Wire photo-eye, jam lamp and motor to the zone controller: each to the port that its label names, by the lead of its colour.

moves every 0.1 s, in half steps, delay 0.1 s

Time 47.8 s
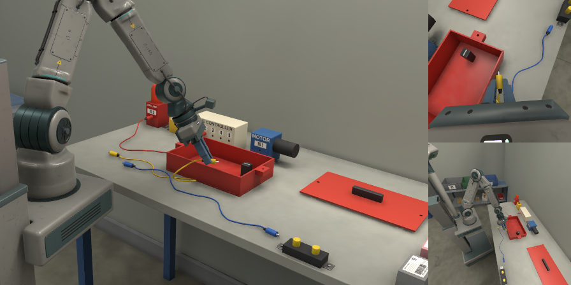C521 R501647590550587494488500401013e419528590

R397492587500468500500
R397492587500468500500
R397494587501468501500
R407494593501466501500
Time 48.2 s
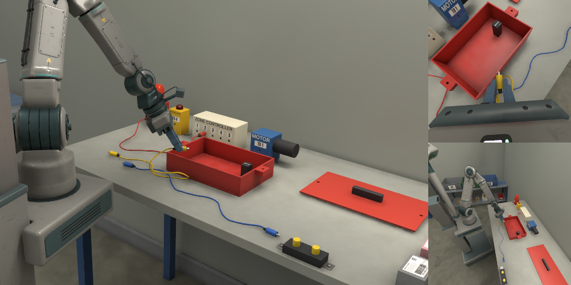C521 R479646608550586506512500401013e400526589

R424492607500462500500
R458492618499458501500
R501494623500456503500
R541494615501460501500
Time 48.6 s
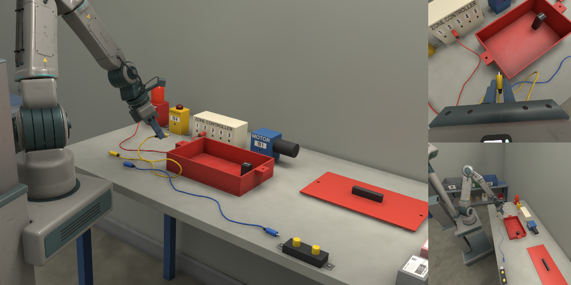C521 R466644631546587519539499408013e391526588

R567494601501466501500
R578494589501468501500e604516517
R586494586501470501500e606522514
R590496585503470500500e611530512
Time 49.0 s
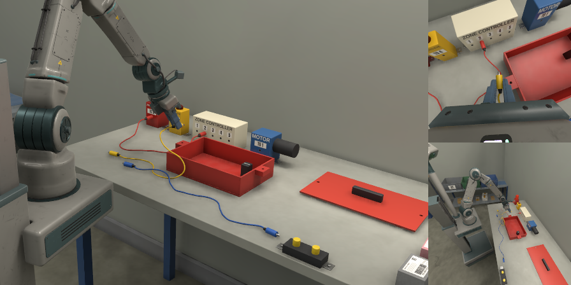C521 R479643652539587530561499421013e410528592

R592508575503474500500e612538511
R587522559503476500500e608544510
R576538537503482500500
R561548517503488500500
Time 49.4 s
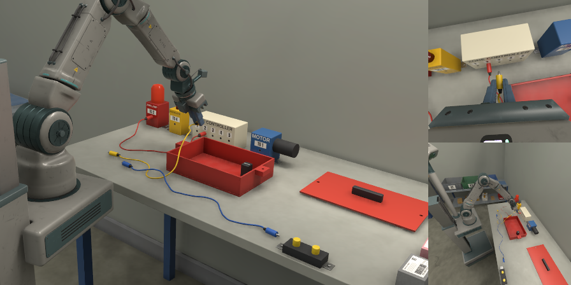C521 R497646667533587537575500434013e432536595

R547552501501492501500
R538550492500496500500
R528542488
R518534490501498499500
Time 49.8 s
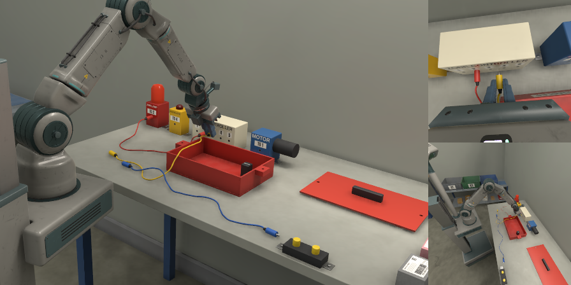C521 R506657667531587539578500438013e446544597

R513524490
R507514493
R504508496
hold
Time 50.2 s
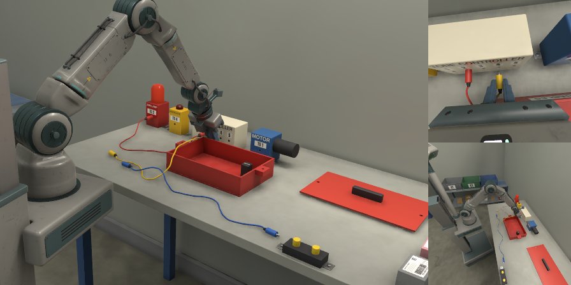C521 R508661665531587539579500438013e450547596

R501502499
hold
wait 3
R503498503
R504496504
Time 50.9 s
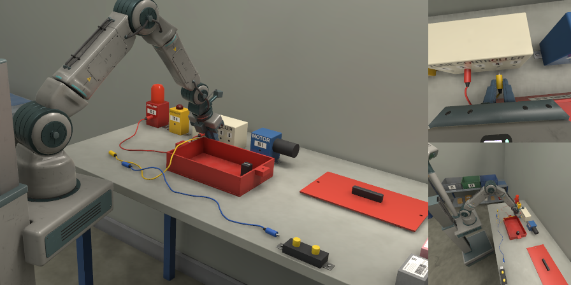C521 R508661665531587539579500438013e451548596

R504498504
R506500506
R507500507
R507498510
